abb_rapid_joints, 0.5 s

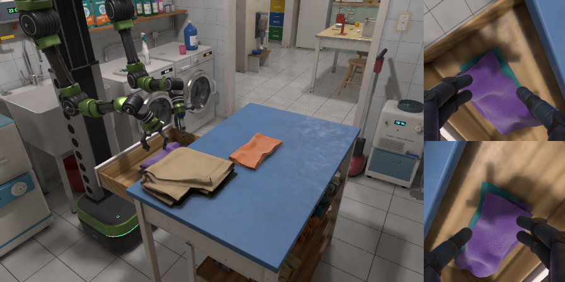R joints -11 7 97 18 -68 154, 552 -95 886, 0 1 -100, -81 -59 0, 59, tips 0 -39 146, 12 38 147, -12 38 147. L joints -11 6 98 17 -67 154, 551 95 887, 0 0 -100, 81 -59 0, 59, tips 0 39 146, 12 -37 147, -12 -37 147. Torso joints 690. Base. Camera 1495 -949 1638, -50 70 -51, 82 57 -3
T_ROB_R: MoveAbsJ [-11.2,6.6,97.5,17.6,-67.7,153.9], vmax, fine, tool0;
T_ROB_R: g_MoveTo 59.3;
T_ROB_R: Set_thumb [0.0,-38.8,145.7];
T_ROB_R: Set_index [11.5,37.6,146.8];
T_ROB_R: Set_middle [-11.5,37.5,146.7];
T_ROB_L: MoveAbsJ [-11.5,6.3,97.8,17.0,-67.5,154.2], vmax, fine, tool0;
T_ROB_L: g_MoveTo 59.1;
T_ROB_L: Set_thumb [0.0,38.8,145.9];
T_ROB_L: Set_index [11.5,-37.3,147.0];
T_ROB_L: Set_middle [-11.5,-37.4,146.6];
Set_torso [690.2];
Set_base [0.0,0.0,0.0];

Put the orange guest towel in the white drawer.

T_ROB_R: MoveAbsJ [-11.2,6.9,101.5,17.1,-72.0,155.3], vmax, fine, tool0;
T_ROB_R: g_MoveTo 63.7;
T_ROB_R: Set_thumb [0.0,-40.2,145.8];
T_ROB_R: Set_index [11.5,39.3,146.8];
T_ROB_R: Set_middle [-11.5,39.4,146.8];
T_ROB_L: MoveAbsJ [-11.4,6.7,101.8,16.5,-71.8,155.5], vmax, fine, tool0;
T_ROB_L: g_MoveTo 63.0;
T_ROB_L: Set_thumb [0.0,40.2,145.9];
T_ROB_L: Set_index [11.5,-39.3,147.0];
T_ROB_L: Set_middle [-11.5,-39.3,146.6];
Set_base [0.1,0.1,0.0];
